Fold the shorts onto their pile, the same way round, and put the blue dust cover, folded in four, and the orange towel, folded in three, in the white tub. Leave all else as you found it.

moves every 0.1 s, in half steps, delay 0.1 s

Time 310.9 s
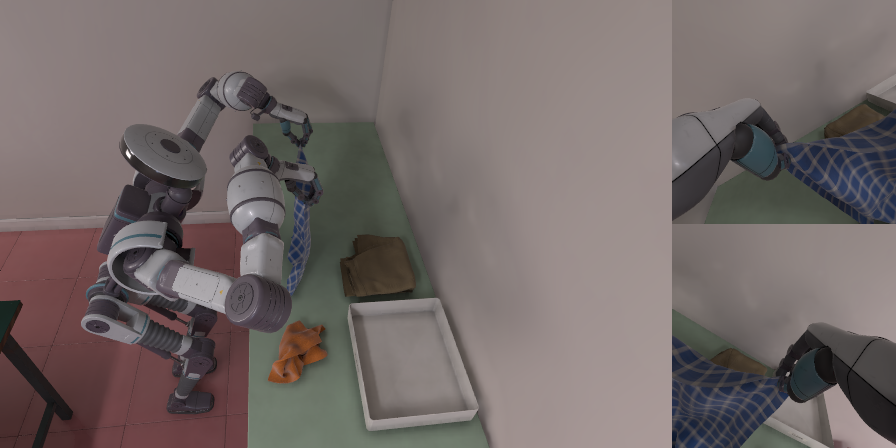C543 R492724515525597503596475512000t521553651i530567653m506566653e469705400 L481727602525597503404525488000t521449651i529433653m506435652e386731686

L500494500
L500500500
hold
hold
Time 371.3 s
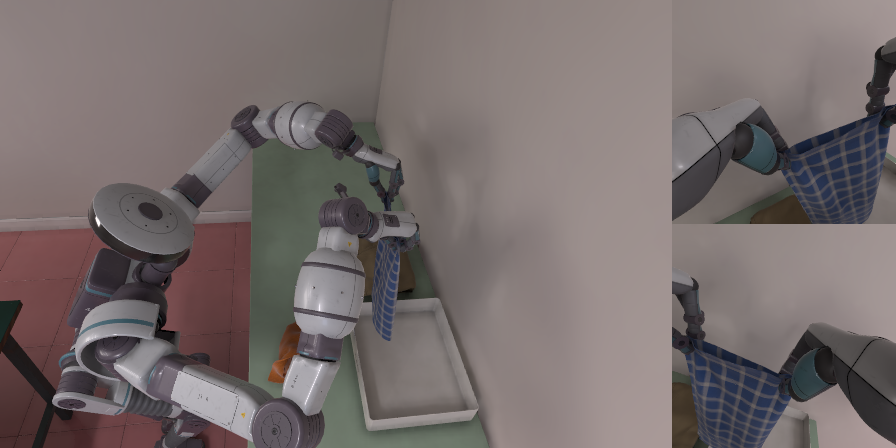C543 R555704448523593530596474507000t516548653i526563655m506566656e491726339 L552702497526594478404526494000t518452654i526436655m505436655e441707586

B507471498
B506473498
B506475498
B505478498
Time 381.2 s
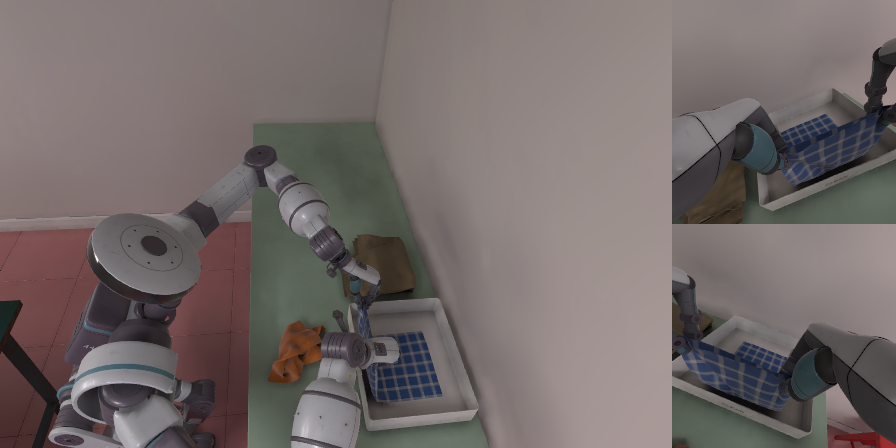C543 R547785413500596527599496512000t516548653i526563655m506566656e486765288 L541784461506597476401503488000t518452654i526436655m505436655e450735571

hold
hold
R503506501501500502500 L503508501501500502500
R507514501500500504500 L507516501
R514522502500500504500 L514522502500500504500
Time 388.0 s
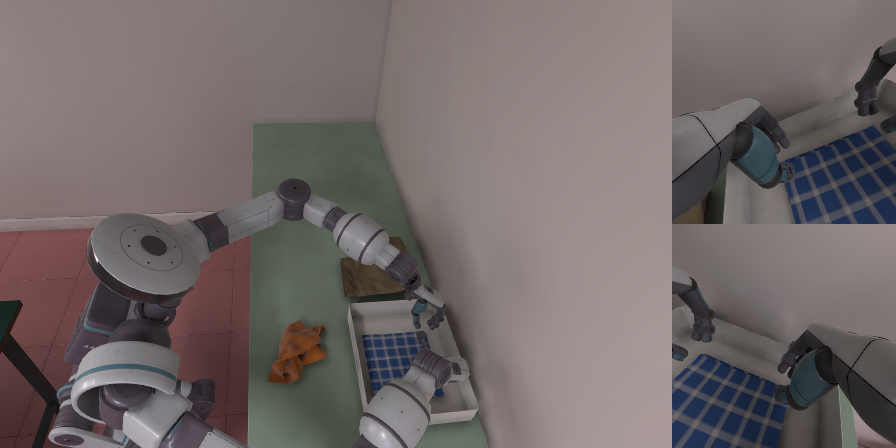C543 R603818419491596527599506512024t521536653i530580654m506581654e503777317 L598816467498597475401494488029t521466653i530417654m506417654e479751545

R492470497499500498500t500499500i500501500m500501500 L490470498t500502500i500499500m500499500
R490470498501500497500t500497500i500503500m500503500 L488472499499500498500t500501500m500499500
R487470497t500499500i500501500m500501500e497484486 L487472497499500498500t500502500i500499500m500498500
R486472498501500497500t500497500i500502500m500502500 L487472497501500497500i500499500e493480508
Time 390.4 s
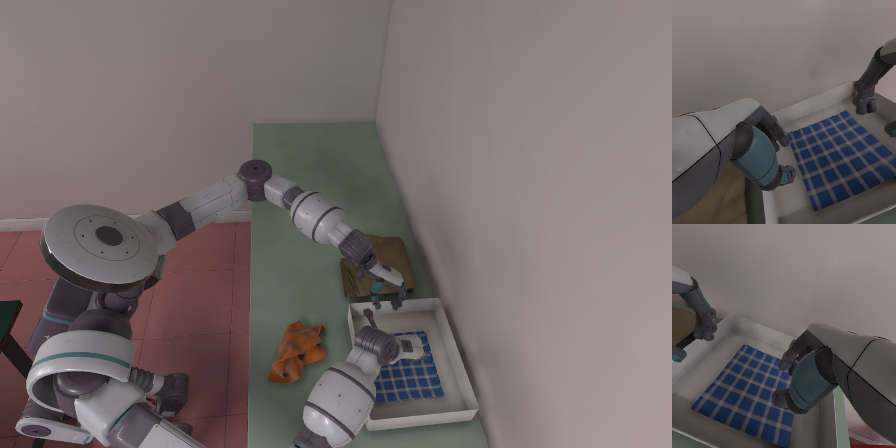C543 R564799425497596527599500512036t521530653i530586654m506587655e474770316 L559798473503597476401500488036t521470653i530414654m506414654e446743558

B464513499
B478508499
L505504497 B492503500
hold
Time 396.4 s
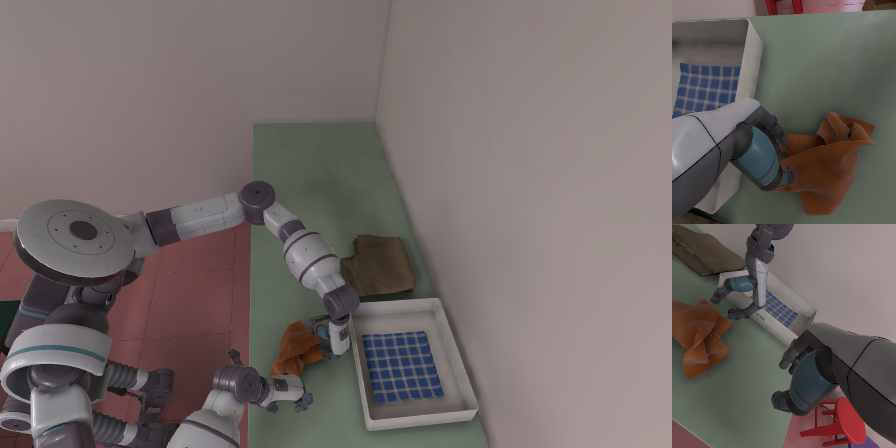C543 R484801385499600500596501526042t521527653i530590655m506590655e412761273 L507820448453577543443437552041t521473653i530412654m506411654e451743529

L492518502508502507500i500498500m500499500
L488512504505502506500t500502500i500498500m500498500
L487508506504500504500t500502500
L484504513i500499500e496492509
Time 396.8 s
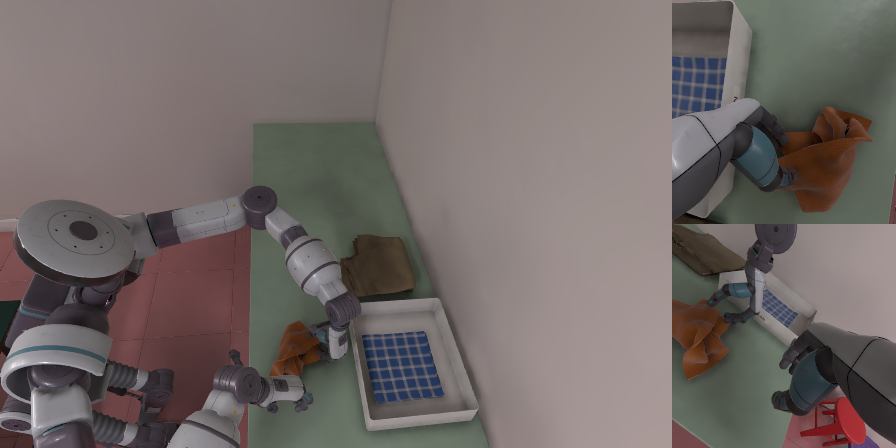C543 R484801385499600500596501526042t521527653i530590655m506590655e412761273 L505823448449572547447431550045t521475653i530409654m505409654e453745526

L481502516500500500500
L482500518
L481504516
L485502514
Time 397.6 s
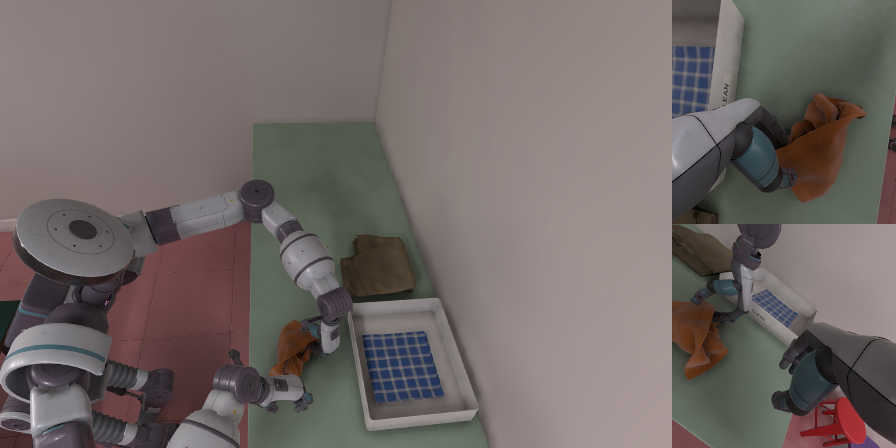C543 R484801385499600500596501526042t521527653i530590655m506590655e412761273 L499824454449572547447431549047t521476653i530408655m505408654e450744532

Lt500498500i500501500m500502500
Lt500496500m500501500
Lt501492499i500504499m500502499
L498498501t500498500i500502500m500503500
Lt500498500m500501500
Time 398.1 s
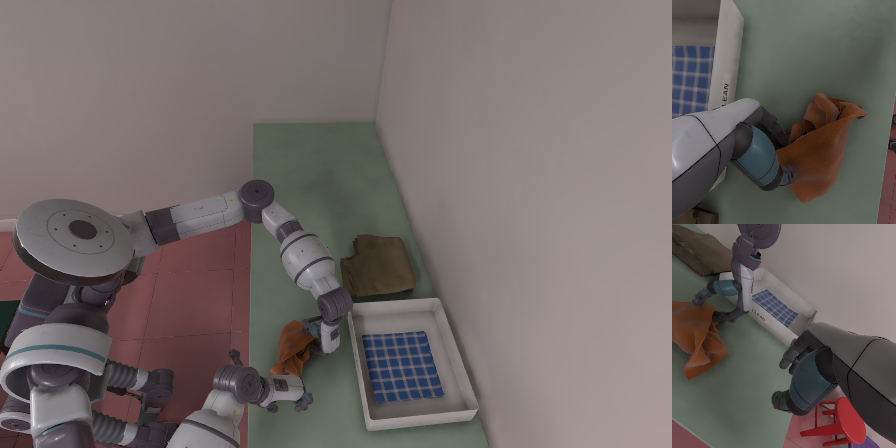C543 R484801385499600500596501526042t521527653i530590655m506590655e412761273 L499824454449572547447431549039t522470653i530411654m506410654e450745532

Lt500494499i500504500m500502500
Lt501487497i500509498m500504499
L500498500t501482496i500512498m500507499
Lt501484496i500511498m500507499
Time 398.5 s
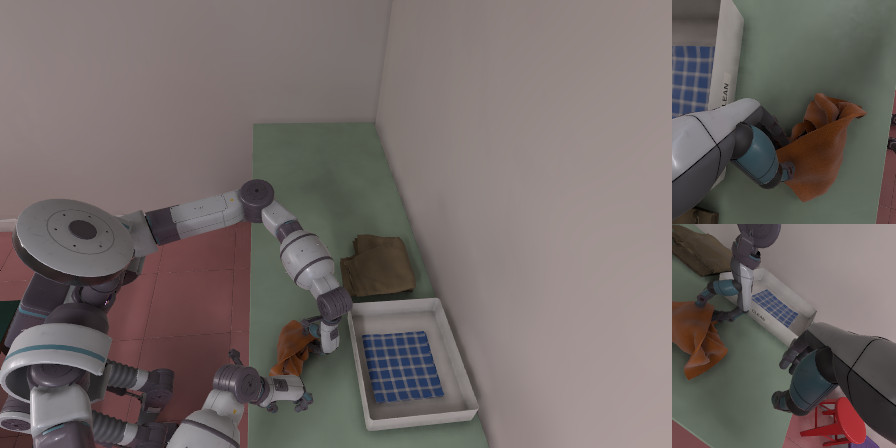C543 R484801385499600500596501526042t521527653i530590655m506590655e412761273 L499824454449572547447431549025t522461651i530417653m506414654e450744533

L500498500t501487497i500509498m501507499
L500498500i500506499m500506499
Li500504499
L502498499i500504500m500503500
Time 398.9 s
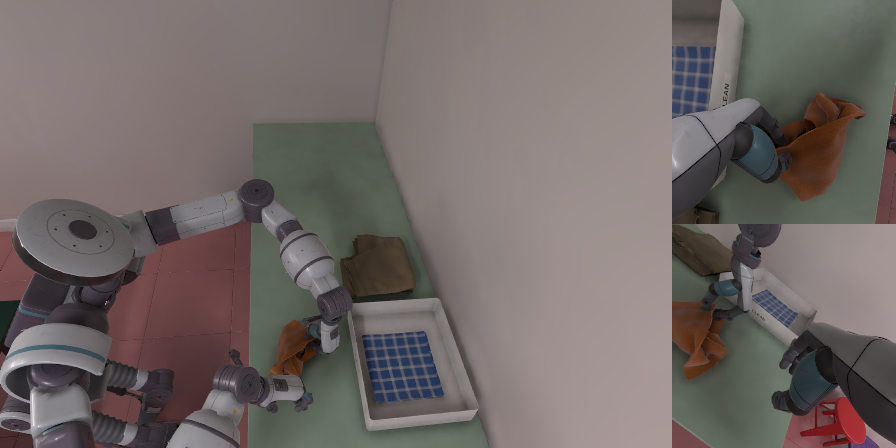C543 R484801385499600500596501526042t521527653i530590655m506590655e412761273 L499824454449572547447431549004t523449649i530426652m506423652e449744533

Lt500497500m500502500
L503498496t500495499i500506499m500503500
L503498496t500492498i500507498m500504500
L503500496t500490497i499509497m500504499
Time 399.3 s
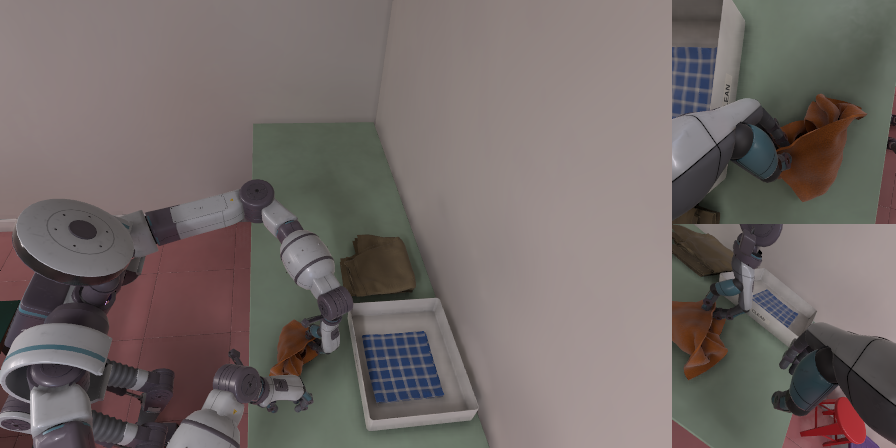C543 R484801385499600500596501526042t521527653i530590655m506590655e412761273 L500823453449572547447431549002t523449649i530427653m506426652e450744532

L503500496t500489496i499510497m500504499
L503500496t501488496i499512497m500504499
L504500498t501487495i500513496
L504502498t501486495m500504499
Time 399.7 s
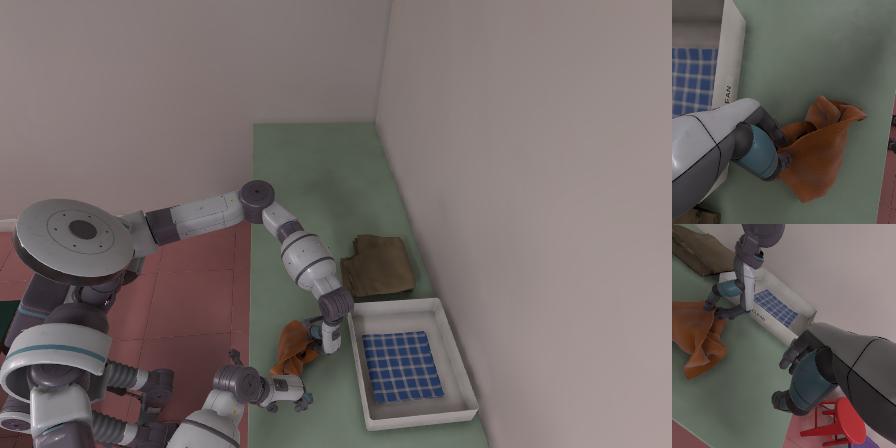C543 R484801385499600500596501526042t521527653i530590655m506590655e412761273 L500823453449572547447431549000t523448650i529427654m506429652e450744531

L503504496i500514496
L503504496t501485495
Li500514495m501504499
Lt501483494i500515495m501505499
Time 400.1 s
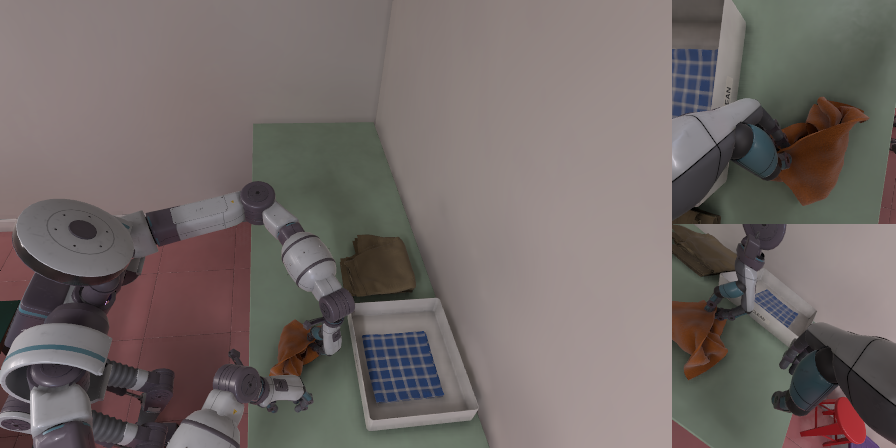C543 R484801385499600500596501526042t521527653i530590655m506590655e412761273 L501824452449572547447431549000t523448651i530427654m506430652e450745530

Li499515494
Lt501483493m500505498
Li499516494m500505498
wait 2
L499490503498498496500t502482493
L498480505496494496500
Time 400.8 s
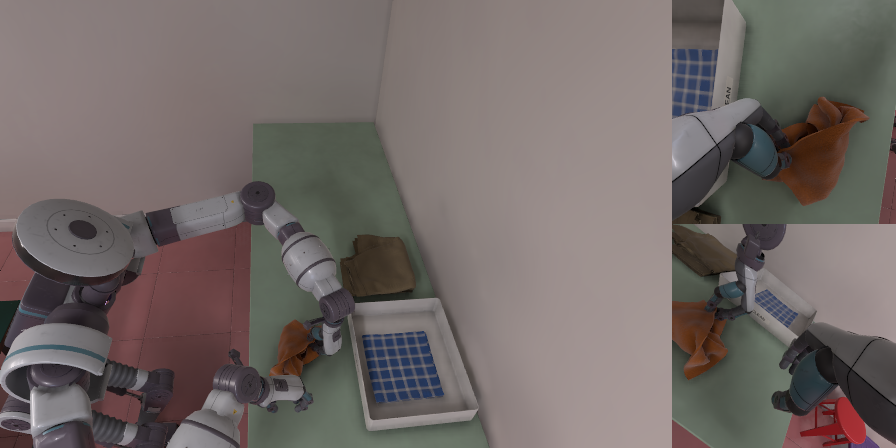C543 R484801385499600500596501526042t521527653i530590655m506590655e412761273 L501824452449572547447431549000t522448651i530427654m506431653e451745530

L495470512493490490500e483480533
L491464513490488489500m500505498e474476547
L490458516488484486500
L488460517487482484500
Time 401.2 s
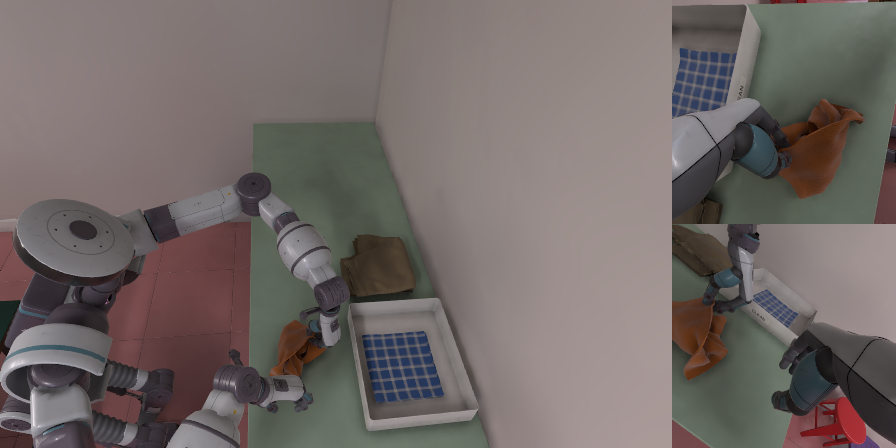C543 R484801385499600500596501526042t521527653i530590655m506590655e412761273 L500817454451578539439438549000t522448651i530427655m506431653e447741537

L485464519487482484500
L481470521490482485500
L479472520492482484500
L474474520492482484500
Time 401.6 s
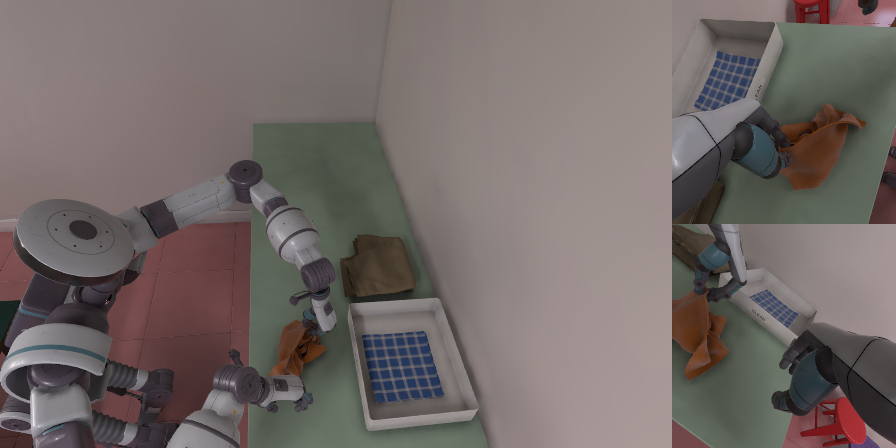C543 R484801385499600500596501526042t521527653i530590655m506590655e412761273 L497810458458587526425450544000t522448651i530427655m506431653e439738550

L470478520492480484500e454486555
L466480522492480484500e453488553
L464482522492482484500e452492551
L463486521492482484500e451494549
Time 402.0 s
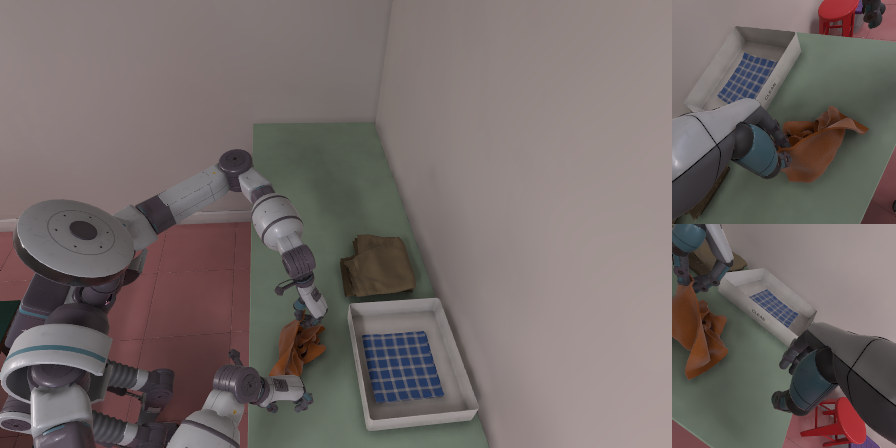C543 R484801385499600500596501526042t521527653i530590655m506590655e412761273 L490806462467593515414463535000t522447651i530427655m506431653e429735561

L465490520492480484500
L465494520494480483500m501506497
L467496519495482482500
L464500518497482481500
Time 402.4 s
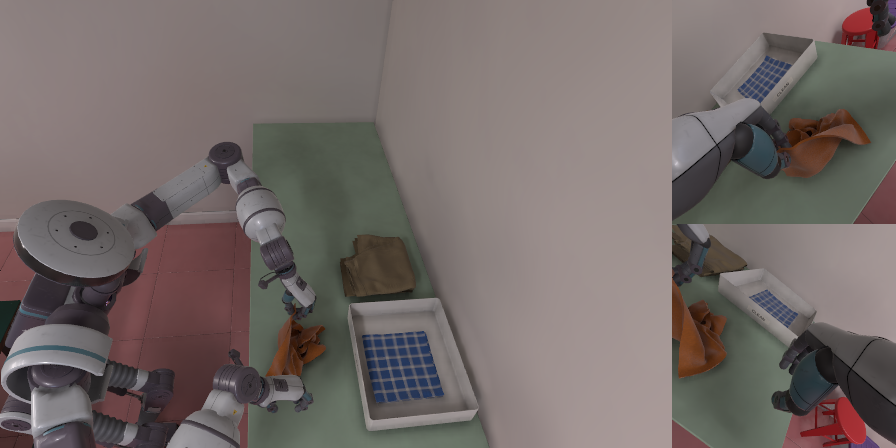C543 R484801385499600500596501526042t521527653i530590655m506590655e412761273 L483804466478597506405477523000t522447651i530427655m506431653e419735571

L466502517497480481500
L467502519498480483500
L471500517499482485500
L473500513499486485500
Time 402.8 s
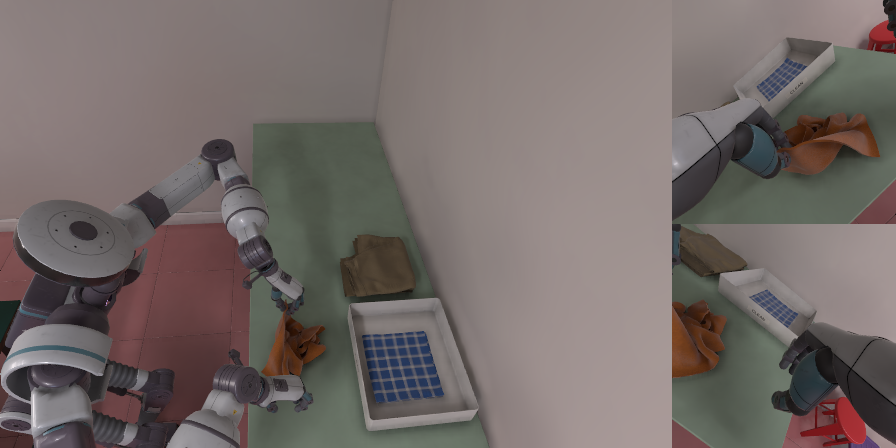C543 R484801385499600500596501526042t521527653i530590655m506590655e412761273 L477804470492600501401491510000t522447651i530427655m506431654e411737578

L479500511499488489500e482502513
L484500508499492494500e489498505
L493500504500496496500e495496503
Le497500504
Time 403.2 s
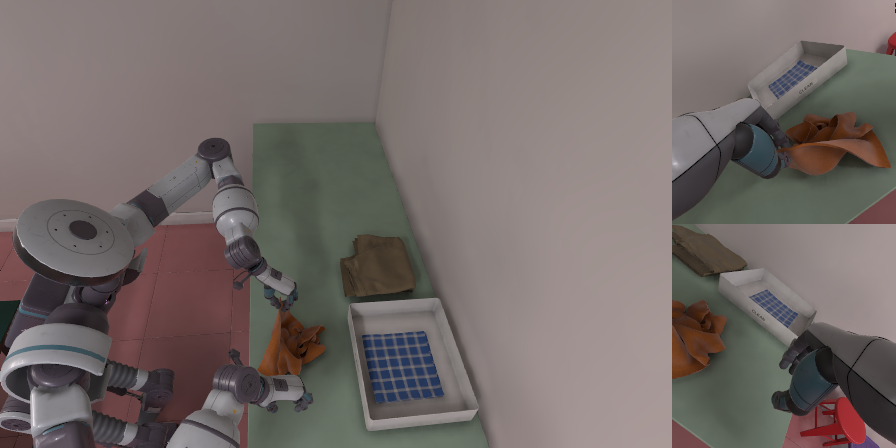C543 R484801385499600500596501526042t521527653i530590655m506590655e412761273 L473804472499600500400499502000t521447651i530427655m506431654e407737581

hold
hold
hold
hold
R496502509500504500500t500499500
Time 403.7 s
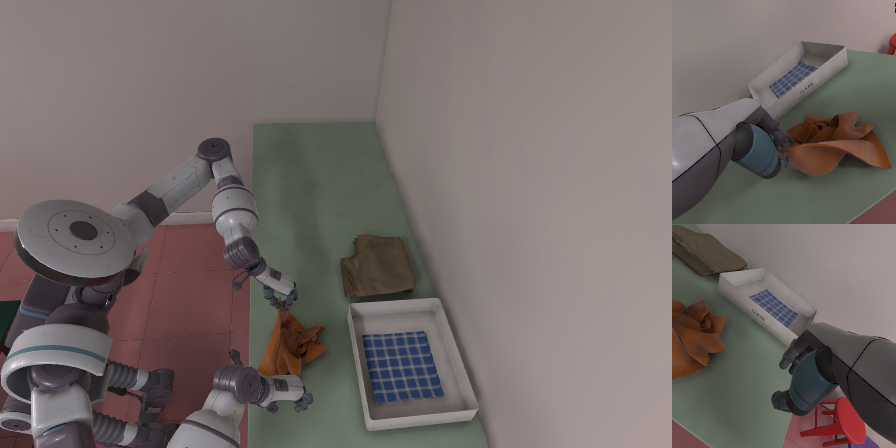C543 R484801385499600500596501526042t521527653i530590655m506590655e412761273 L473804472500600500400500502000t521447651i530427655m506431654e406737581

R490504521500508500500m500501500 L500500500500502500500
R483506533500510500500 L501500502497502499500
R480508541500514500500i500501500 L501500502496504500500
R476512550499516498500e555510537 L501500502496504500500
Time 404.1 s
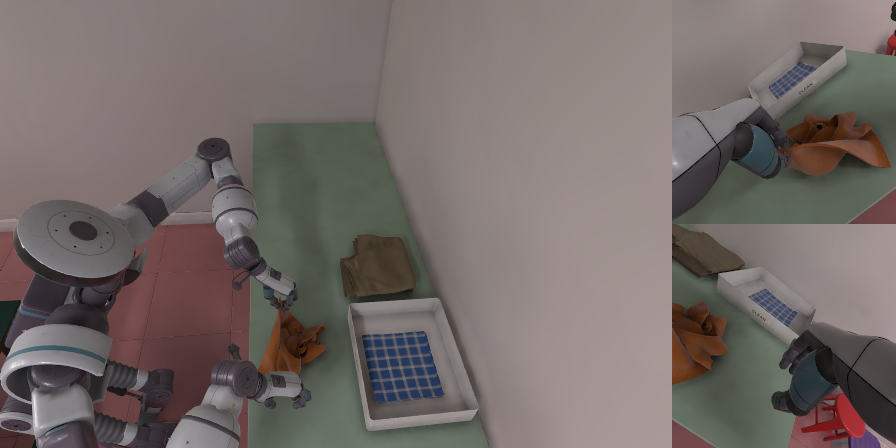C543 R482802389499600500598501521043t521526653i530590655m506590655e416763275 L473804472500600499400500503000t521447651i530427655m506431654e406738582

R473516554499518498500t501499500 L501500502496504500500
R473516554500520500500 L501500502496506500500
R476518555500520500500t500499500i500501500m500501500 L500500500496506500500
R478520554498518501500t500499500 L500500500496504500500
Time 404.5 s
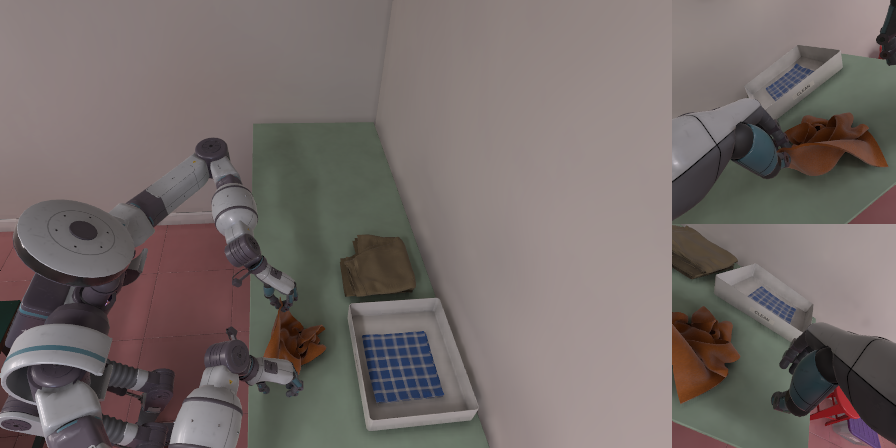C543 R476805400500600500600500508045t521526653i530591655m506591655e429766284 L473804472500600496400500507000t522447651i530427655m506431654e403739583

R478522554498518501500t500499500 L500500500494504501500i499517494
R480522553500518500500e560520571 L501500502496506500500
R480522553500518500500t500499500e556518572 L499500503496506500500
R480524550498518501500e556496572 L498500501494506501500
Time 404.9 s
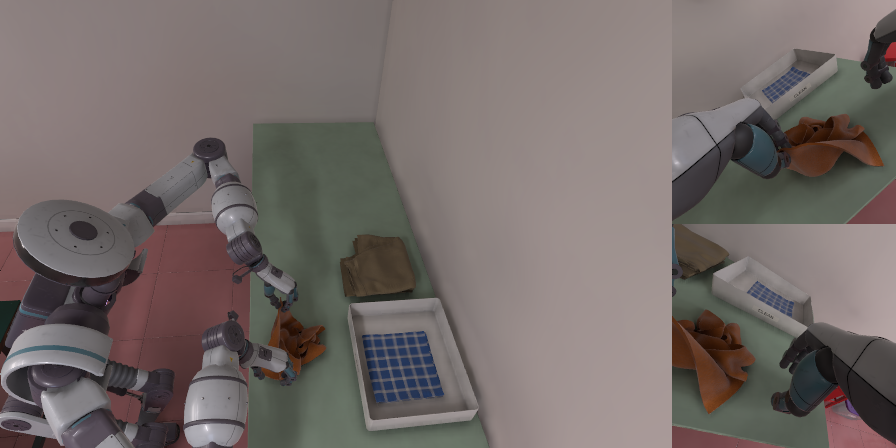C543 R472809411500600500600500494046t521525653i530591655m506592655e442772299 L473804472499600493401500510000t522447651i530428655m506431654e401740585

R481526552498516501500t500499500i500501500m500501500e556474568 L500500500494506501500
R483528551500514500500e552460568 L501500502494506501500
R485530550500514500500t500499500e549460571 L501500502494506501500
R484532548500514500500e546460573 L499500503494506501500
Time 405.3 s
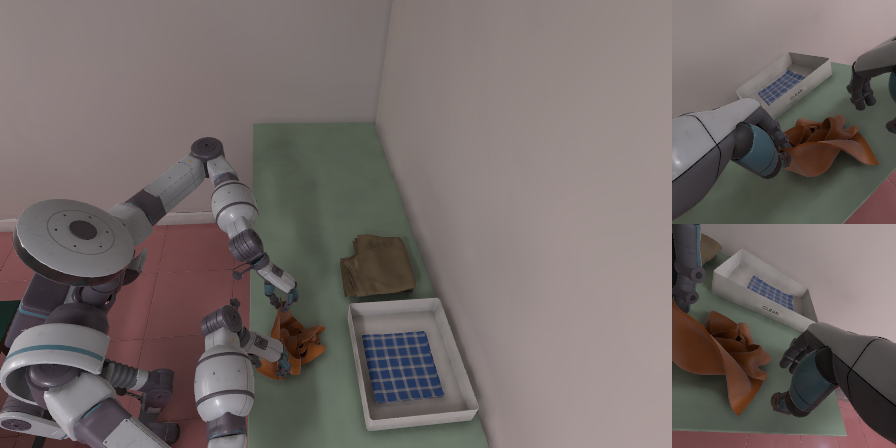C543 R468815423500600500598500481048t521524653i530592655m506592655e454768314 L473804472498599489401500515000t522447651i530428655m506431654e398741587

R484534548500514500500e543460577 L501500502493506499500
R487534545500514500500e538464571 L501500502493506499500
R490532538498512501500e531474565 L501500502496506500500
R492524529498508501500e522482552 L500500500496504502500
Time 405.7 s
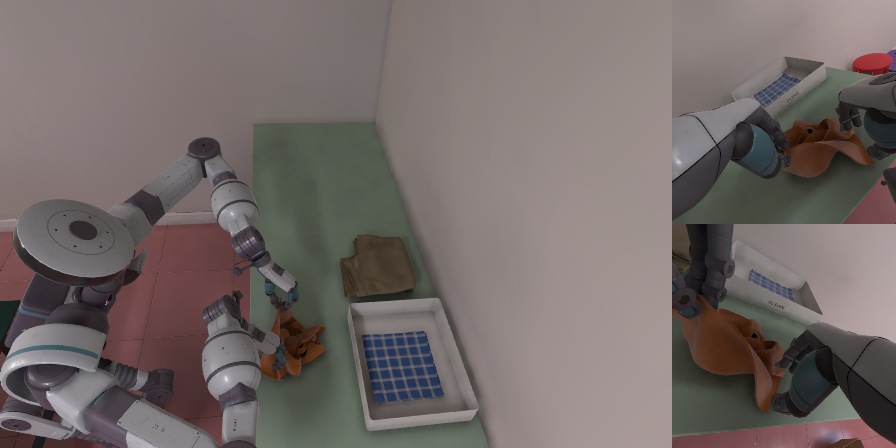C543 R465823433501600500596499471048t521524653i530592655m506592655e463760330 L473804472497599485402500520000t522447651i530428655m506431654e395742589

R495518521500506500500e514486538 L500500500498502501500
Re506492517
R499502503
R500500500
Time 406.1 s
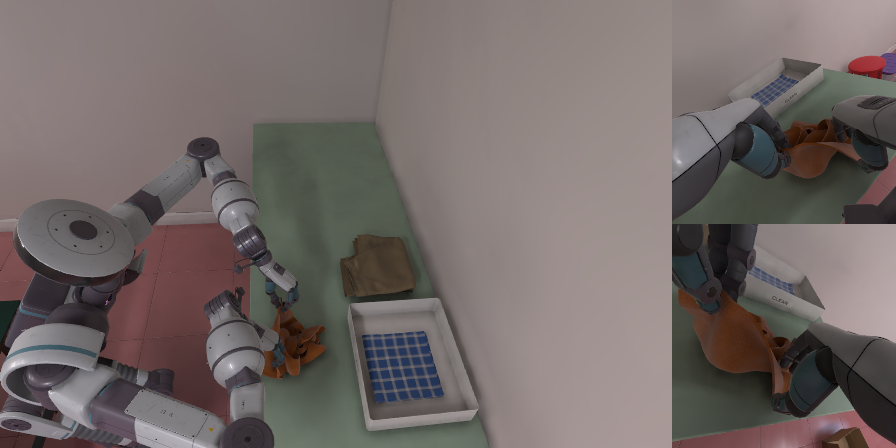C543 R463827438501600499594499466048t521524653i530592655m506593655e467757338 L473804472496599484402500522000t522447651i530428655m506431654e394742589

hold
hold
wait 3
R497510499t500501500i500499500m500499500e501494502
R496518500501500502500t500503500i500498500e502486504
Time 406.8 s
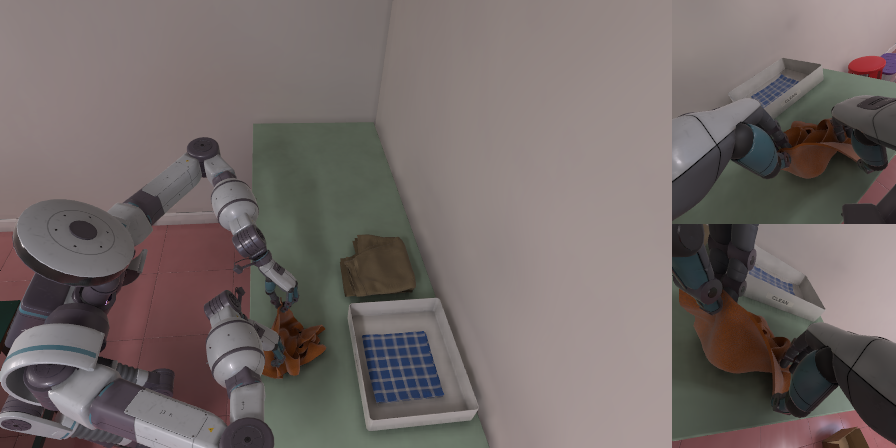C543 R463827438501600500594499466048t521524653i530592655m506593655e467757338 L473804472496599484402500522000t522447651i530428655m506431654e394742589

R496522502t501508499i500495499m500497499e503486510
R498522501t500502500i500498500m500497500e503488510
R499522498t500502500i500498500m500498500e502488508
R500522500t500505500i500496500m500497500e503488505
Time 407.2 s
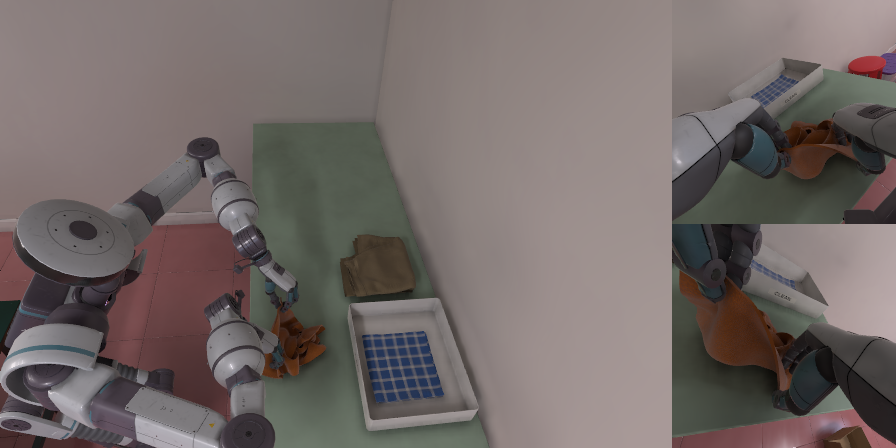C543 R463831438500600500594500466040t522529653i530589654m506590654e467754339 L473804472496599484402500522000t522447651i530428655m506431654e394742589

R500520500t500509499i500494499m500496499e503488510
R500518500t500507499e503486510
Rt500503500m500497500e502490504
Rt500499500
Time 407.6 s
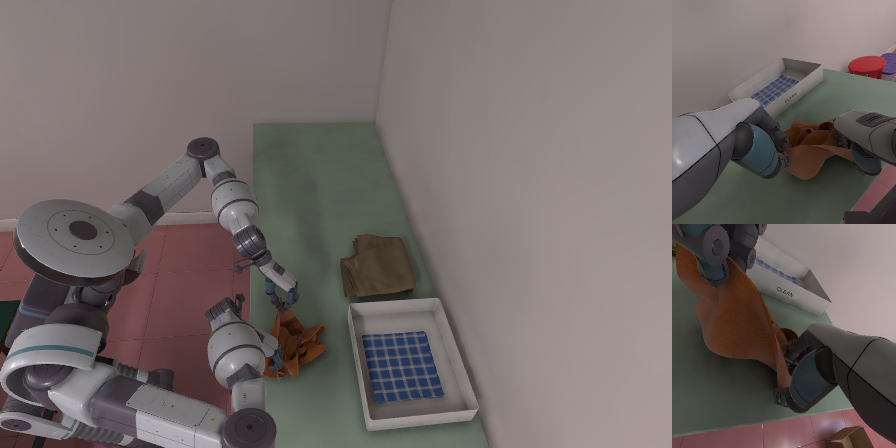C543 R463836438500600500594500466029t522535652i530584654m506586654e468752341 L473804472496599484402500522000t522447651i530428655m506431654e394742589

Rt500498501i500500501
R500500500
R500502500t500498500i500501500
Rt500497500i500502500m500502500
R502500499t500496500i500503500
R502500499t500499501i500501501m500500501
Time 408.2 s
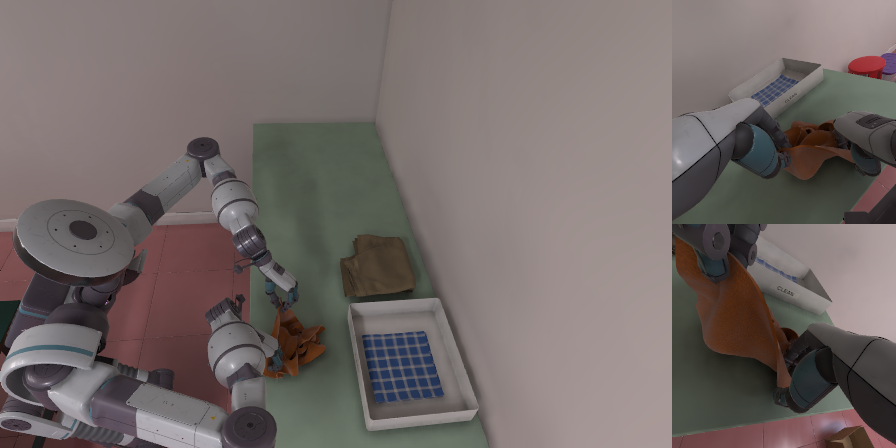C543 R463836438500600500594500466031t522533653i530584654m506584654e468751341 L473804472496599484402500522000t522447651i530428655m506431654e394742589

R502500499i500502500m500500501
R504502498t500506500i500498500m500498500
R505500497t501512498i500493499m500496499
R506500499t501517496i500490498m500494498
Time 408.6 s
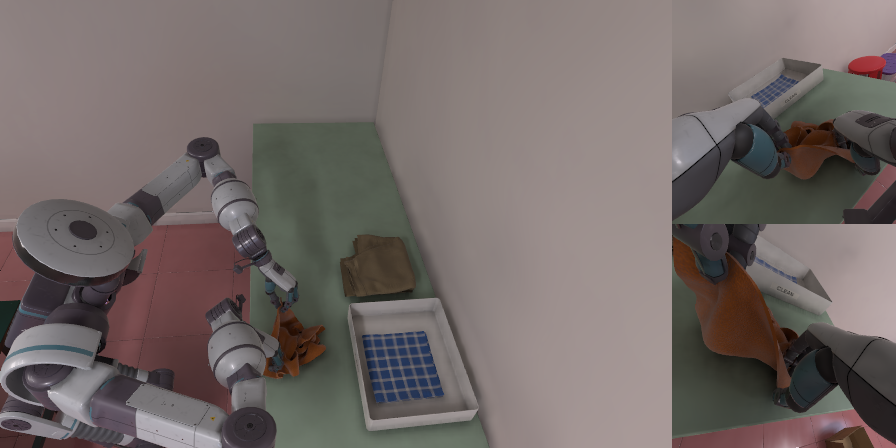C543 R463836437500600500594500466032t522533654i530585654m506585655e468751341 L473804472496599484402500522000t522447651i530428655m506431654e394742589

R504500500t501516495i500489497m500493498
R504500498t501512496i500492498m500494498
R504500498i500495499
Rt500507498i500494499m500497499
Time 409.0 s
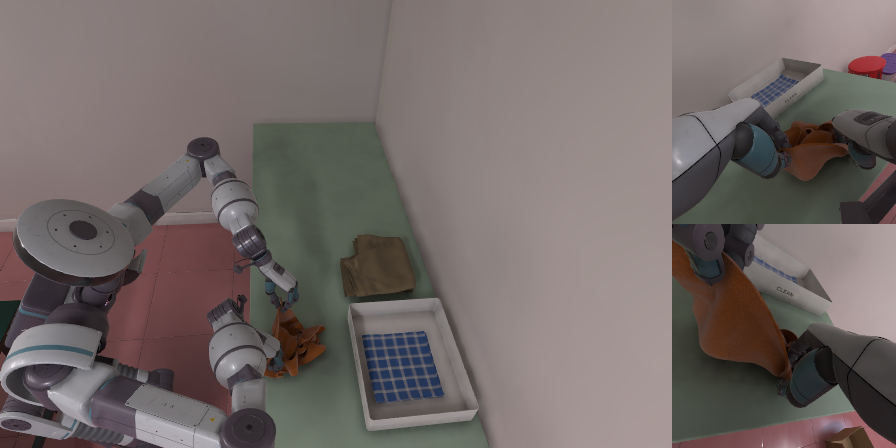C543 R464836437500600500594500466005t523550649i530574652m506577653e468751340 L473804472496599484402500522000t522447651i530428655m506431654e394742589

R503500501t500508498i500493499m500497500
Rt501510497i500492498m500496500
R504500498t501511496i499490497m500496499
Rt501512496m501496499
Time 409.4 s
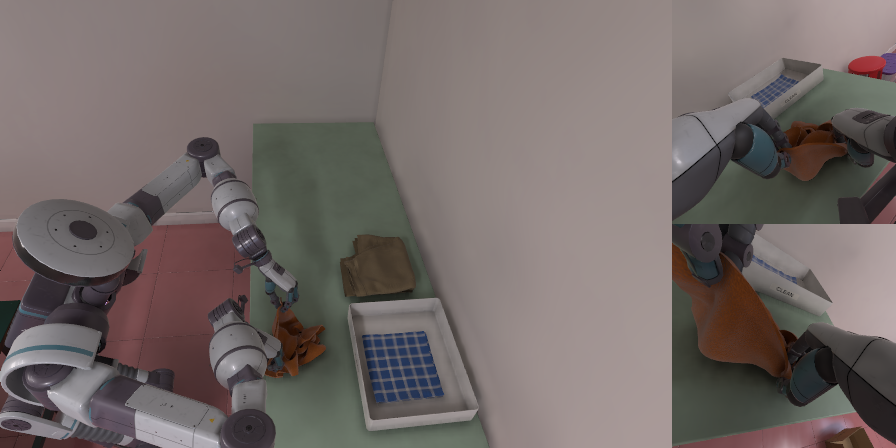C543 R465836437500600500594500466002t523551650i530573653m506574652e468751340 L473804472496599484402500522000t522447651i530428655m506431654e394742589

R502500499t501513496i500489497m501496499
R502500499
Rt501514495i500487496m500495499
R502500499
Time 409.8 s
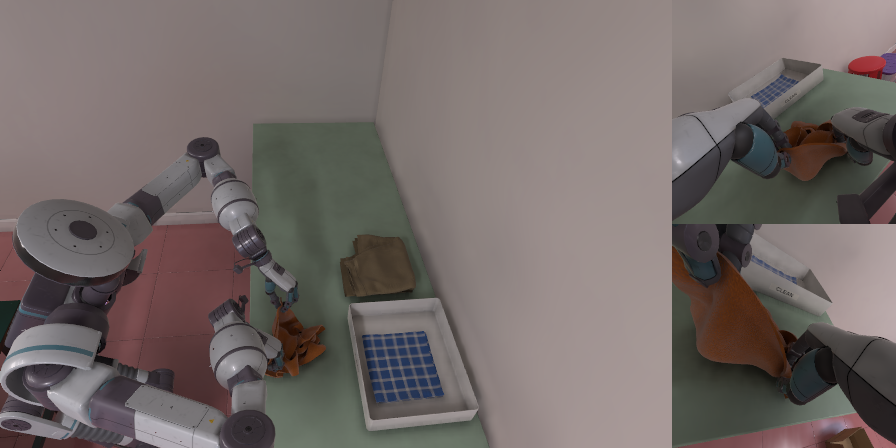C543 R465836437500600500594500466000t523552650i530573654m506572653e467751339 L473804472496599484402500522000t522447651i530428655m506431654e394742589

R502500499t501515494i499487495m500495498
Ri499486495m500495498
R502500499
hold
Rt501516494
Rm500495498
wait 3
R501492497 L500498500
R504482494502496499500 L501494502498500501500
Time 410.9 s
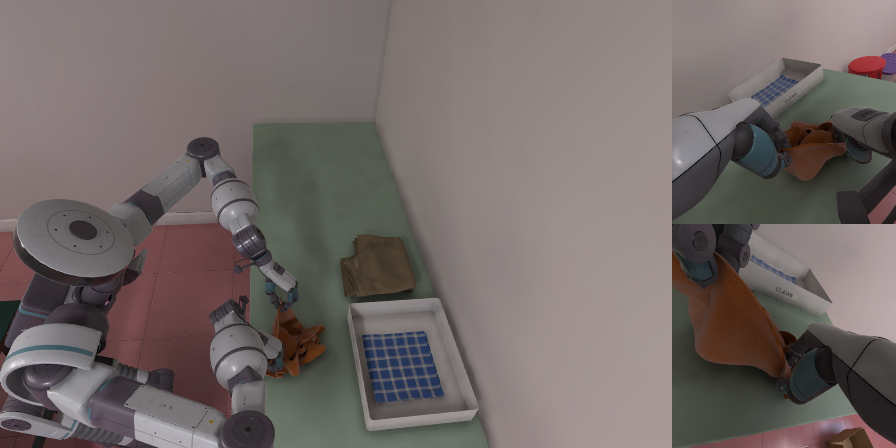C543 R466836436500600500594500466000t523551651i529572654m506570653e467751339 L473804472496599484402500522000t522447651i530428655m506431654e394742589

R506470490506492499500e487476469 L502490504498498501500
R507464487508492498500e484470459 L502488504498496501500
R508458485508490498500 L502486504497494499500
R510454484508490498500 L502484504497494499500
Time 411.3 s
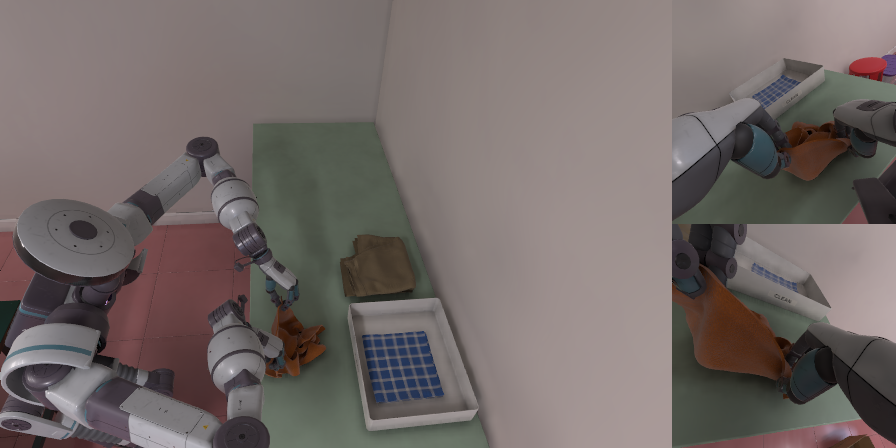C543 R467830435501600503595500470000t523551651i529572654m506570653e465746333 L473802472496598482402500520000t522447651i530428655m506431654e393742589

R512452485508490498500 L504482503498494501500
R515452486507488496500e472472449 L505480502498494501500
R515452486505488497500e473470455 L505480502499494498500
R515454486505490497500e473474455 L505480502499492498500e500490500
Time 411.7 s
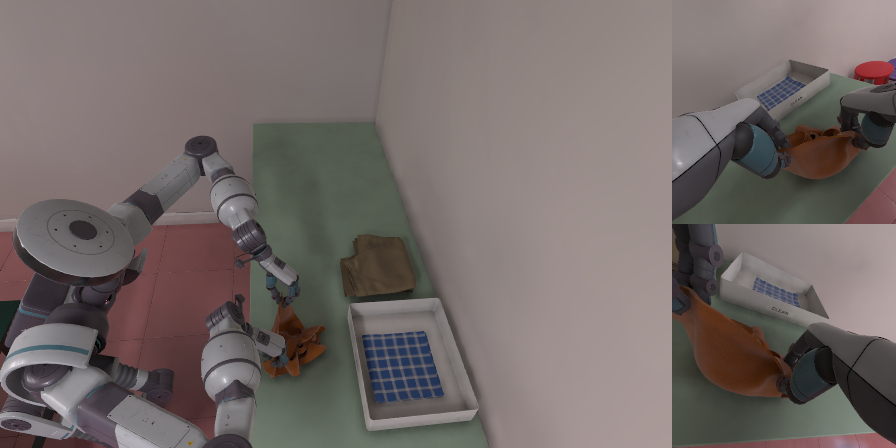C543 R470820432502600509598500478000t523551651i529572654m506570653e460741322 L474798473497598480401500516000t522447651i530428655m506431654e393741590

R517456485506492499500t501516494e472482454 L505480502499492498500
R522448487505492497500e470478454 L508470498499494498500
R521458485505490497500e470484457 L506480499500494500500
R522456487505490497500m501495498e469482455 L509476500499494498500
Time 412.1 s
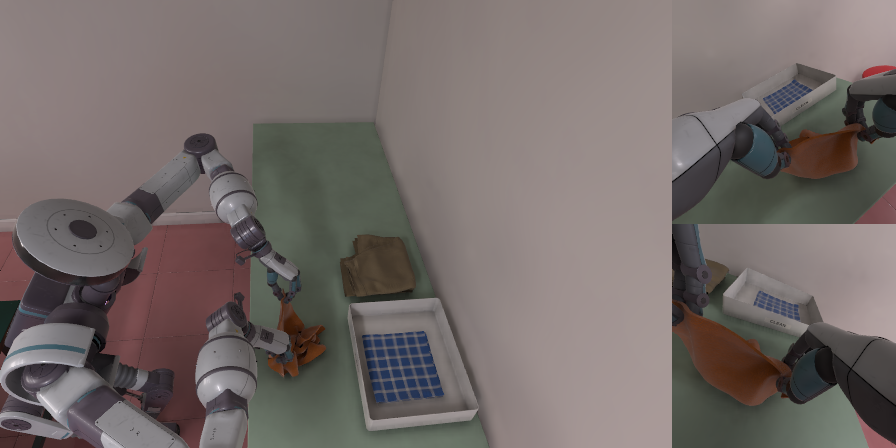C543 R473810429503599513599499485000t523551651i529573654m506570653e454736313 L476793473499598479401502510000t522447651i530428655m506431654e393738589

R522454487505490497500t501516493e469488460 L509474500498494496500
R523452488505490497500e469486460 L509472500499492498500
R521452489505492497500 L509470500499492498500
R521454489505492497500 L509472500499494498500
